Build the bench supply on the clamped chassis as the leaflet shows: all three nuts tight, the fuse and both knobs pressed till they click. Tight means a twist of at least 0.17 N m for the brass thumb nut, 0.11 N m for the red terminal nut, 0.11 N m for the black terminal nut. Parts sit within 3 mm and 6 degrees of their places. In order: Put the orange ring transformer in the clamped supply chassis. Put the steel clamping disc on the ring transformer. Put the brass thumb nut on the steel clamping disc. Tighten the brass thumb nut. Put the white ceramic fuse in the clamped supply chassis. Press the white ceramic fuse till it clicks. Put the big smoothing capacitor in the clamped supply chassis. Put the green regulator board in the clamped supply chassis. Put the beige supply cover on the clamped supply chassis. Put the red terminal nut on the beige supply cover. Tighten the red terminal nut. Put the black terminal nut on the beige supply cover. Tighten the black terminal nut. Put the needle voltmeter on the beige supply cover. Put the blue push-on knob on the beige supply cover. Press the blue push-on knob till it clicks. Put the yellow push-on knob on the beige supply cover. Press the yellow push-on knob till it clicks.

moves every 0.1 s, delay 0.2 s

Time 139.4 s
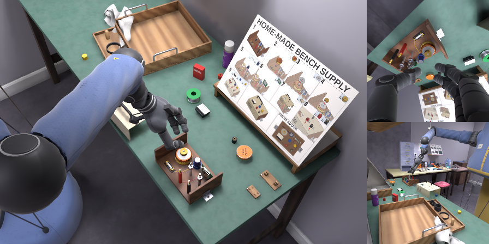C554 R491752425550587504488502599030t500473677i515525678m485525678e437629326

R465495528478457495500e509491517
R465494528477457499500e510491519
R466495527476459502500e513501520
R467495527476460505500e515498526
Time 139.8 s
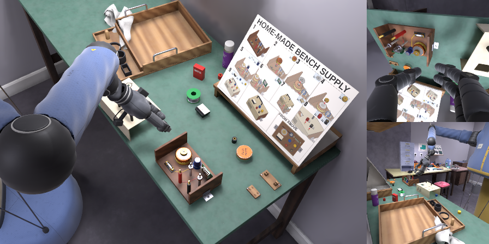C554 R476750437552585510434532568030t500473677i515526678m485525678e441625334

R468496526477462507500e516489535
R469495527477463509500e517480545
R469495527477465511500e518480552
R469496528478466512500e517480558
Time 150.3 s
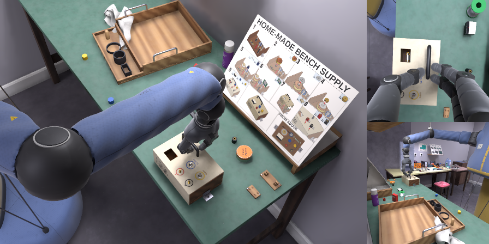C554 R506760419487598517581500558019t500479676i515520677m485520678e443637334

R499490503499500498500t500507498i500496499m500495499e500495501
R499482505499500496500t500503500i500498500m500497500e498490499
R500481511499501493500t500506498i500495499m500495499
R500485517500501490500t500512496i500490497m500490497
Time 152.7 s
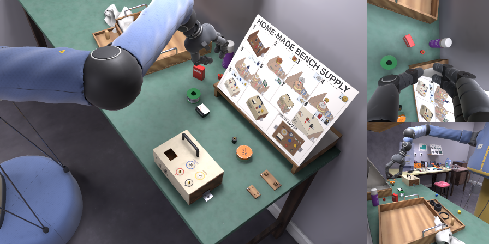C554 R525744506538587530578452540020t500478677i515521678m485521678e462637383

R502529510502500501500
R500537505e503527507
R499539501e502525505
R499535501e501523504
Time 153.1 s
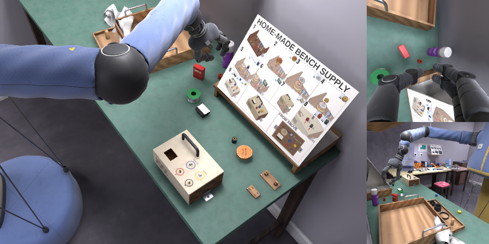C554 R527755514536587533579453538020t500478677i515521678m485521678e464646388

R499525500
R498516500
R498507500
hold
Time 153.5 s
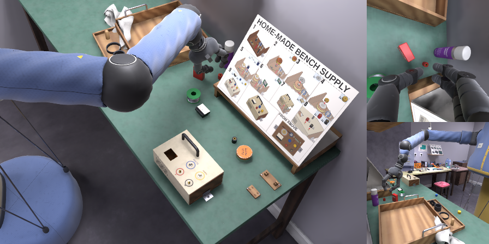C554 R527768514536587533579453539020t500478677i515521678m485521678e464651390

hold
R503502503500504505500
R508506505500509510500
R509510507497510512500
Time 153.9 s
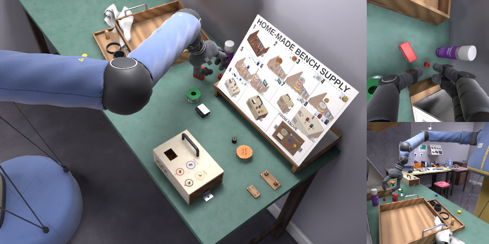C554 R527770514536587533580453538020t500478677i515521678m485521678e464654391

R508510507494508512500
R505510507491506511500
R505511506490504511500
R503512505491502511500e498504554
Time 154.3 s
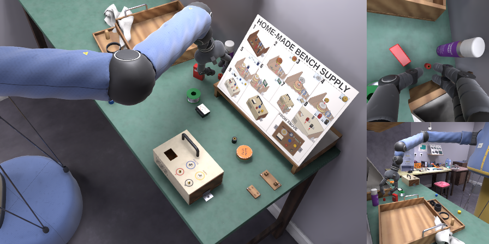C554 R531774516524594525591470529020t500478677i515521678m485521678e465657405

R503512504491500510500
R503511504492498509500
R501512504493497509500
R501510503495497507500
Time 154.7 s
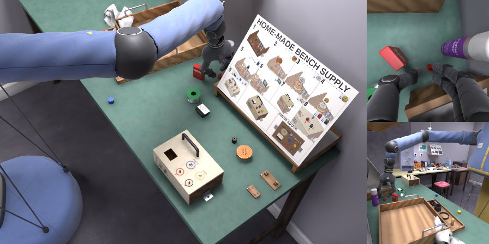C554 R532780517509599512595488530020t500478677i515521678m485521678e464658426

R499507502496498505500
R499502501
hold
hold
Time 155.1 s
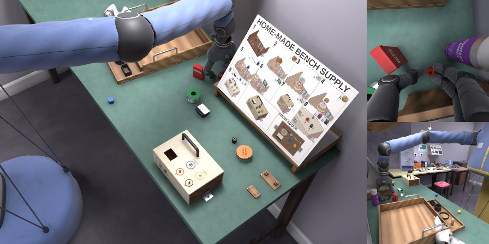C554 R533784518499600507594499533020t500478677i515521678m485521678e462661437

hold
R498499501
hold
R498499501
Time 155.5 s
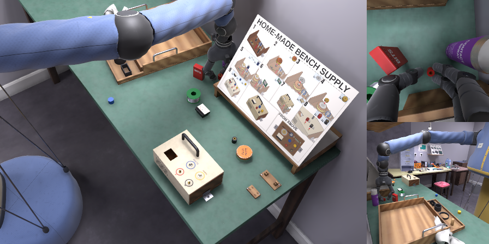C554 R533784518499600506594499534020t500478677i515521678m485521678e462661438

hold
R498499500
hold
hold
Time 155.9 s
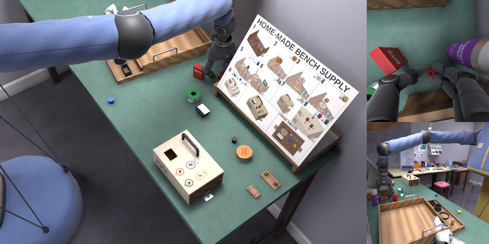C554 R533784518499600506594499534020t500478677i515521678m485521678e462662439

R500499500t500504500i500495500m500495500
R501499500t500505500i500494500
Rt500505500i500494500m500495500
Rt500505500i500494500m500495500
Rt500505500i500494500m500495500
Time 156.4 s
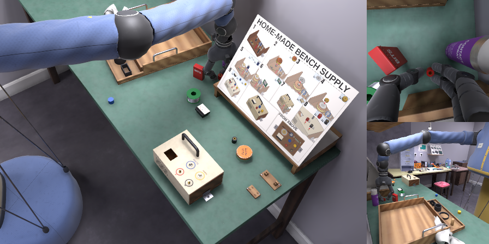C554 R533784518499600506594499534012t500482677i515516678m485517678e462662439

Rt500501500i500494500m500495500
Rt500502499i500498499m500498499
Rt500506497i500496497m500497498
Rt500510496i500494497m500495498
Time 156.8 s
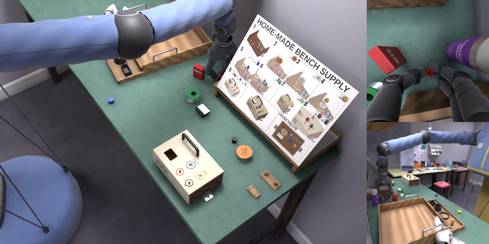C554 R533784518499600506594499534007t500484677i515513679m485514679e462662439

Rt500510496i500493497m500495498
Rm500494498
hold
hold
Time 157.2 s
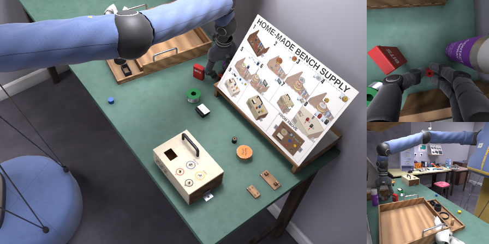C554 R533784518499600506594499534004t500486676i515512678m485513678e462662439

R498495499501501497500
R497490498503502494500
R497482496507503490500
R495478496510503487500
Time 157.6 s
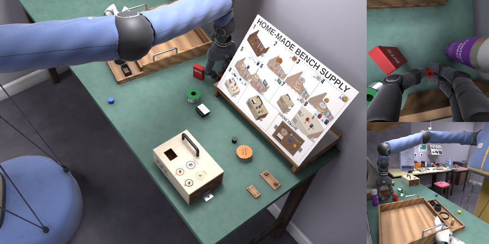C554 R533783518503600508595495532004t500486676i515512678m485513678e463660433

R494475495512501485500
R493475496513497485500e503492438
R492475496511494486500e501493443
R491477496509492487500e498495452
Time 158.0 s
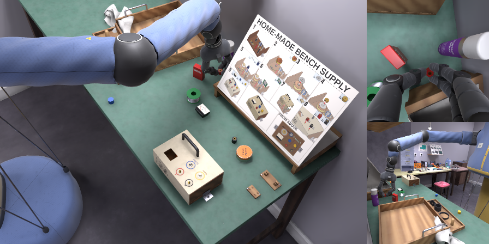C554 R532774516523595522591471529004t500486676i515512678m485513678e465655406

R490478496505491488500e498494464
R491476496502490490500e498488475
R493473495497489491500
R494471491494487492500
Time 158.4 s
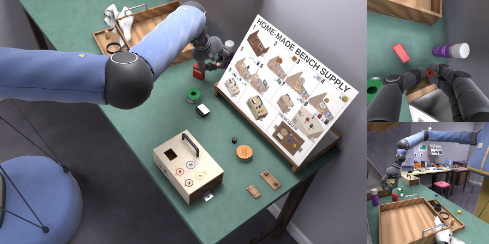C554 R529764514536587533580453537004t500486676i515512678m485513678e464650390

R493474483490483491500
R491479473487479490500e495471483
R488483464483472487500e493467479
R486487457479466484500e491466476
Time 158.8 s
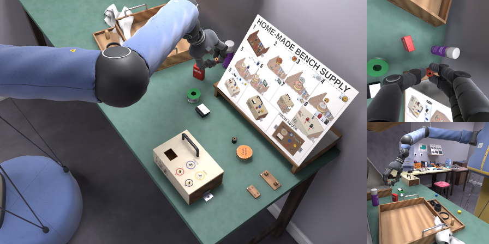C554 R526754507540586531562450561004t500486676i515512678m485513678e463639384

R485492455476463482500e490467478
R484496455474461481500e490468482
R485498457472460481500e490470485
R486497459471460482500e490472487
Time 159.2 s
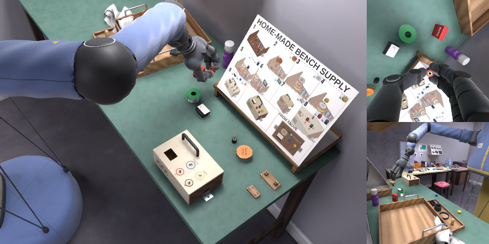C554 R521751491546585526516463592004t500486676i515512678m485513678e460628376

R486497460470460483500e490474489
R486498460469461484500e490474492
R487498461469461486500e490475494
R488497463468461488500e489475493
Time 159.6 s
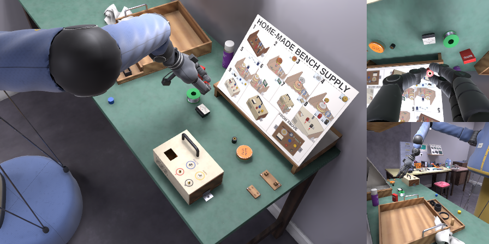C554 R515750471555581520449514585004t500486676i515512678m485513678e454612369

R488497463468461490500e489475493
R487498463468461492500e488475494
R488497464470462495500e488481488
R489497465471464497500e489494477
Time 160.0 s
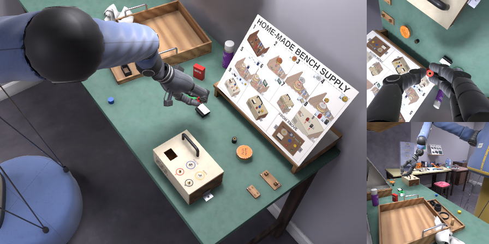C554 R510750454557581515419551530004t500486676i515512678m485513678e448600366

R490496466473465499500e489501469
R490497467474465502500e488502468
R491497467475464504500e488503471
R490496467477464506500e487502471
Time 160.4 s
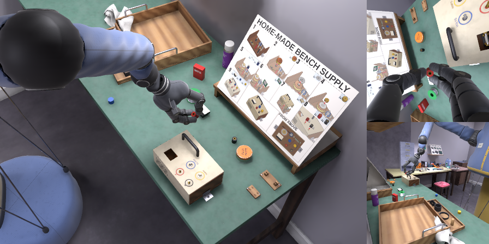C554 R505749439551585511422551465004t500486676i515512678m485513678e443598354

R489496465478463508500e487503473
R490497464479462510500e487503472
R490498462481462511500e488506474
R490500461484464513500e490509476
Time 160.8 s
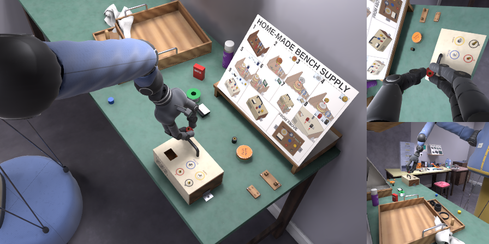C554 R500748424536593507451525416004t500486676i515512678m485513678e437598342

R490504461487466513500e493520474
R491508465490470513500e496530473
R492513470493474511500e499534477
R494517480495480509500e504533487
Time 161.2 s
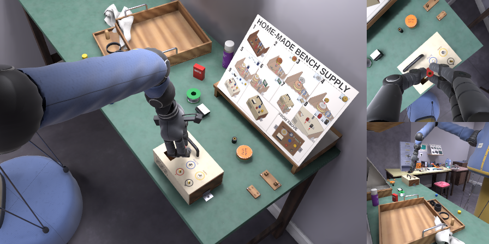C554 R496750408516599502496503400004t500486676i515512678m485513678e433605331

R497518490497486507500e507530494
R498517497498492504500e507525498
R499513500e505520498
R498507500
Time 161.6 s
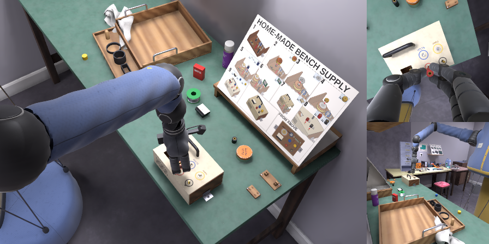C554 R494758402506600501518500402004t500486676i515512678m485513678e434616327

R498501500
hold
hold
hold
